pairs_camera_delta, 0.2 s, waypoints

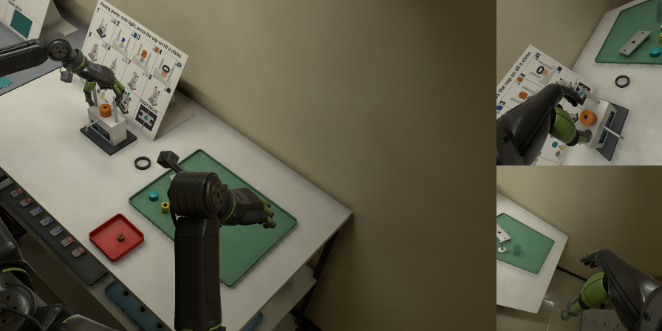R -28 119 961, -11 67 73, 76 -42 50, 96, tips 15 -12 123, 21 106 124, 4 106 125, -13 107 122, -28 104 102. L -434 -192 1567, -11 67 74, -96 11 -24, 58, tips 15 -10 124, 24 -83 125, 7 -84 125, -10 -40 66, -21 -39 60. Base. Camera 2017, 11 -67 -74

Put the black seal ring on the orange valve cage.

R: position x=+0 y=+0 z=+0 rotation rx=+0.0 ry=+0.0 rz=+0.0 | L: position x=+4 y=-25 z=-27 rotation rx=+0.0 ry=+0.1 rz=+0.0 thumb thumb_x=+0 thumb_y=+0 thumb_z=+0 index index_x=+0 index_y=+0 index_z=+0 middle middle_x=+0 middle_y=+0 middle_z=+0 ring ring_x=+0 ring_y=+0 ring_z=-1 little little_x=+0 little_y=+0 little_z=-1 | base forward=+0 left=+0 turn_left=+0.0
